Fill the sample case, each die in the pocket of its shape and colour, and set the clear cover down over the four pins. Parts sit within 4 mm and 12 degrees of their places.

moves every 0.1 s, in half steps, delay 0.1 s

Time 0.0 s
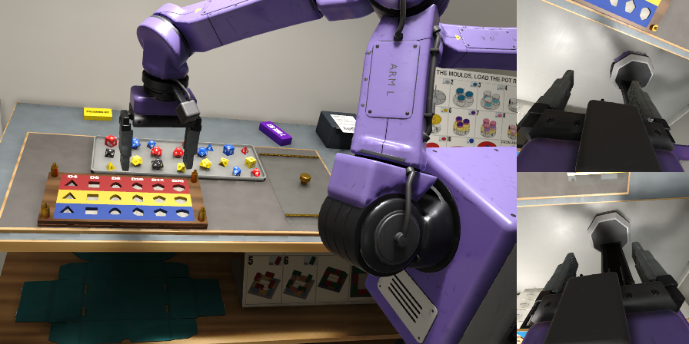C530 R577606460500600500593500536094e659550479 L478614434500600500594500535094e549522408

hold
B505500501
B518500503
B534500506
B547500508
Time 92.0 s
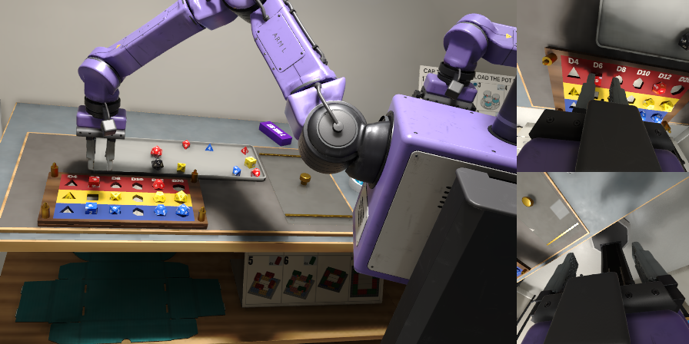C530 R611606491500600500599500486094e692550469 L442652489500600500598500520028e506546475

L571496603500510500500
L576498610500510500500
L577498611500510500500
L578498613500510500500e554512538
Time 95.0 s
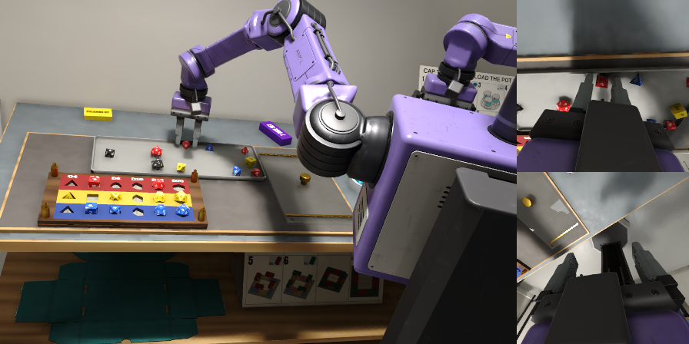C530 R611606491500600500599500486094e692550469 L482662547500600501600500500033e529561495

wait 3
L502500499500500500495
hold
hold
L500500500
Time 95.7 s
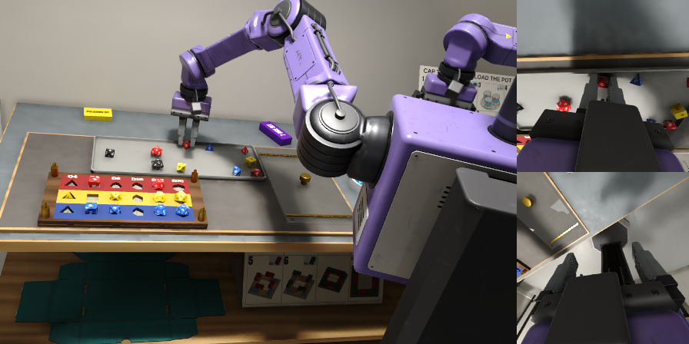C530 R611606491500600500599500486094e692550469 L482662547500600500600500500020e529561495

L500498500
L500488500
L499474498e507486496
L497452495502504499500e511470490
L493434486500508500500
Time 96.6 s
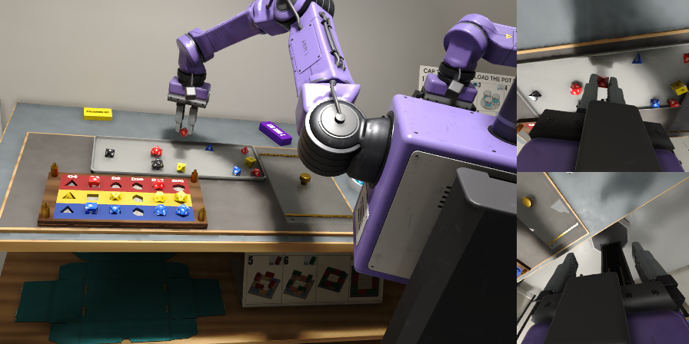C530 R612606491500600500599500485094e692550469 L479650541500600501599500489020e530552492

L438494379498542501500
L436500375498544501500e456458455
L437502373498544501500e452462452
L437500373500544500500e448466450
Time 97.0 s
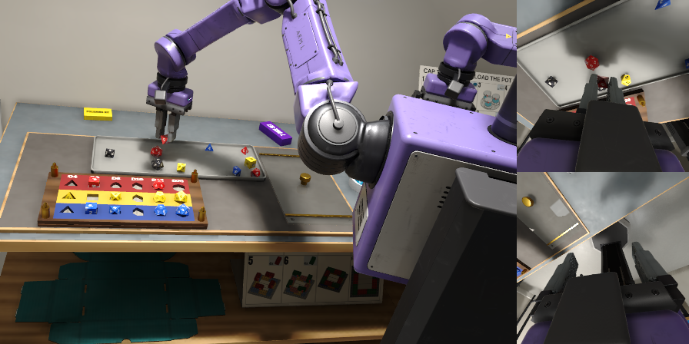C530 R611606491500600500599500486094e692550469 L469649522500600501594500467020e524543485

L437500373500544500500
L435500374498544501500
L437502377498544501500
L441504384498544501500
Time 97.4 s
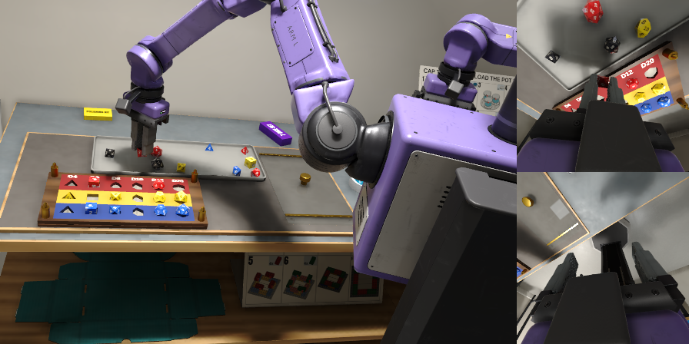C530 R611606491500600500599500485094e692550469 L459649503500600501584501445020e516538476

L453516405500540500500
L466528427500534500500
L481538456
L489536478498512501500
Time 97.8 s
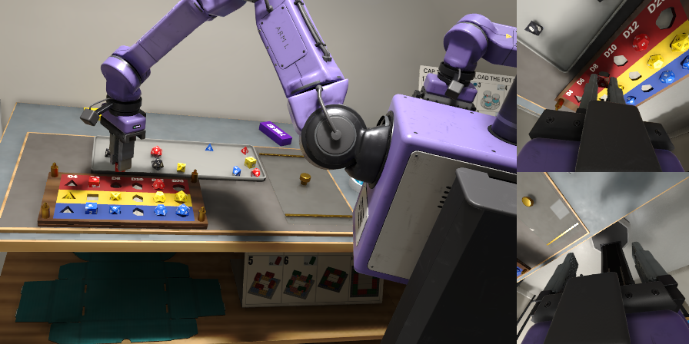C530 R611606491500600500599500486094e692550469 L451652488500600501570501429020e507536467

L496526493
hold
hold
hold
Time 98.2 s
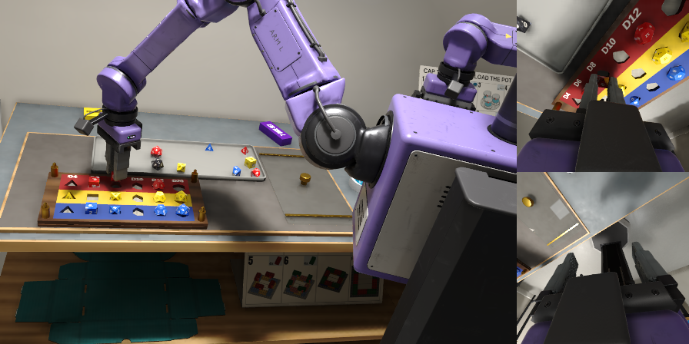C530 R611606491500600500599500485094e692550469 L450656486500600500568500426020e503538466

L500500500
hold
hold
L500508500
L500516500
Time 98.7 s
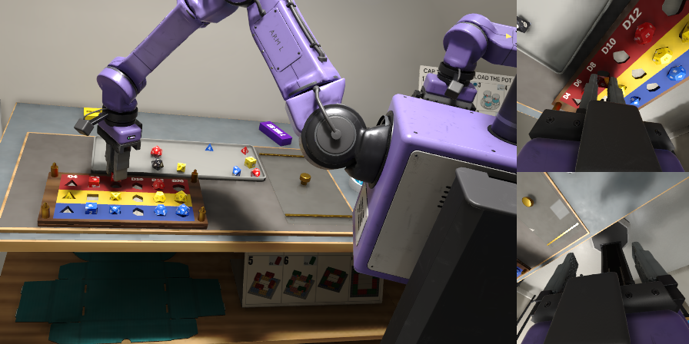C530 R611606491500600500599500486094e692550469 L450656486500600500568500426020e503539467

L500522500e493514508
L500522500e493514508
L500518500e495512507
L500514500e495510503
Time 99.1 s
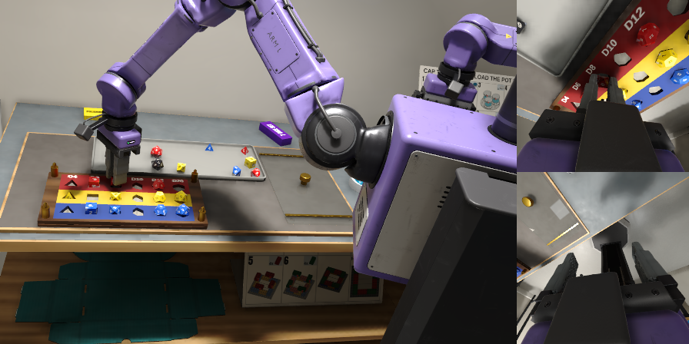C530 R611606491500600500599500486094e692550469 L450659486500600500568500426020e502540467

L502512499e495508503
L502514499e495508503
Le495508503
L503512501
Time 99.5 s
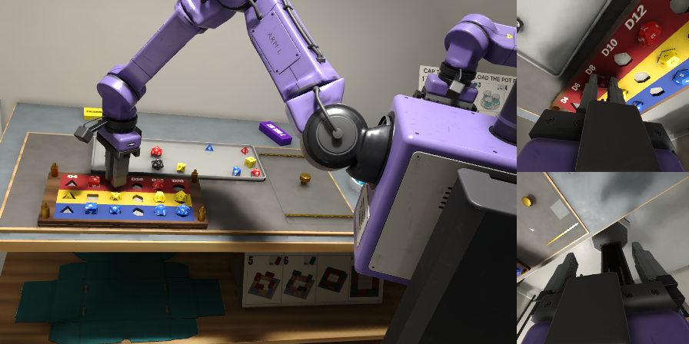C530 R612606491500600500599500486094e692550469 L450660486499600500568501426020e502541468

hold
hold
hold
hold
L502502504501500497510
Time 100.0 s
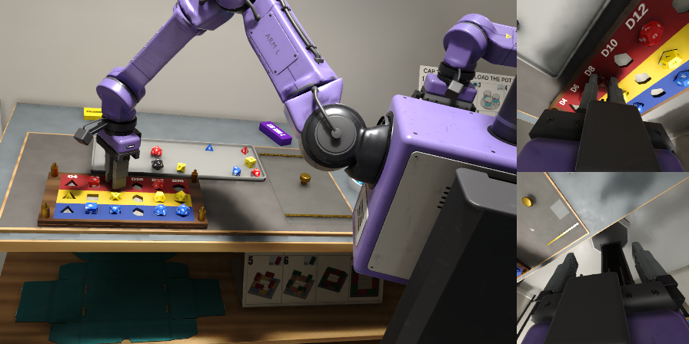C530 R611606491500600500599500486094e692550469 L450661486499600500568500426020e502542468

L502502504501500497507
hold
hold
L502492499
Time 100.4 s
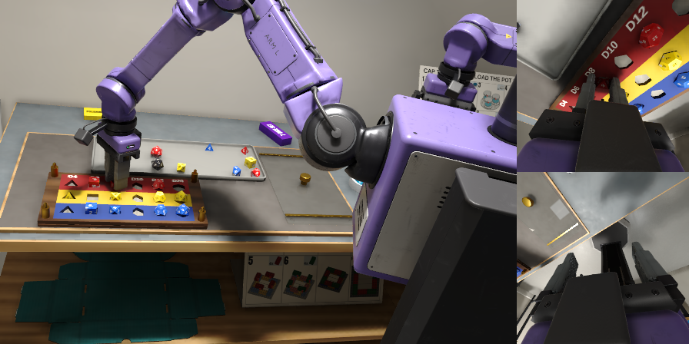C530 R611606491500600500599500485094e692550469 L450661486500600500568500426027e501542468

L501480497
L504464503
L509448509501498502500
L525448523501494502500
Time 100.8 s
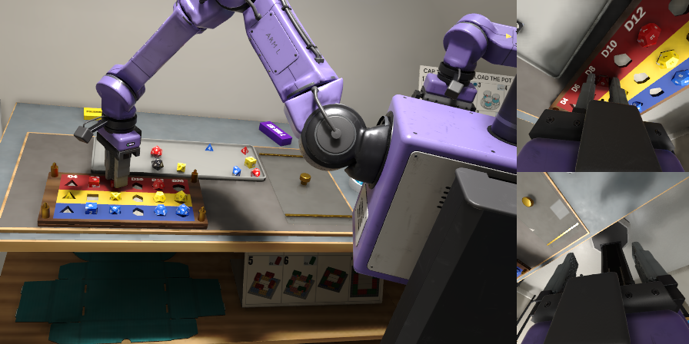C530 R611606491500600500599500485094e692550469 L450659486500600500568500426027e502541467

L545458542504488503500
L569476564504486503495
L590488583504482503500e574484542
L602496594504482503500
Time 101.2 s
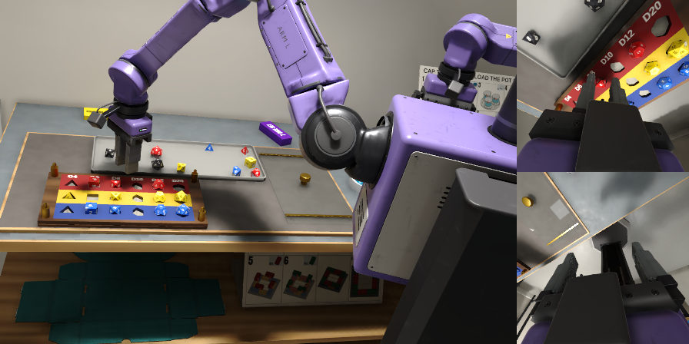C530 R611606491500600500599500486094e692550469 L456652492499600502571502430025e509536468

L608498601502482504500
L610500600503482505500
L610500600504482504500
L610500600504480504500
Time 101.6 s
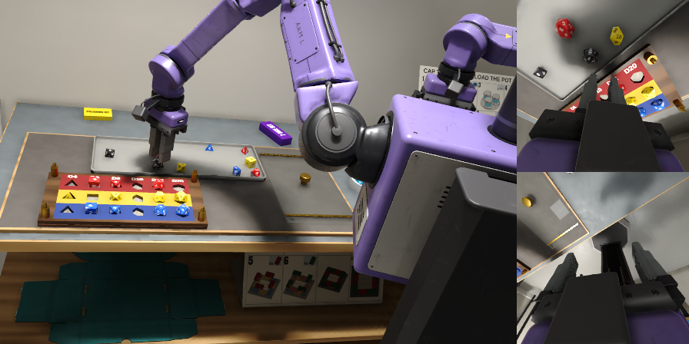C530 R611606491500600500599500485094e692550469 L472651507496600503578505437022e523535476

L610500602504480503500e595516538
L610500602504482503500e598522536
L610500602504482503500
L610500602504482504500
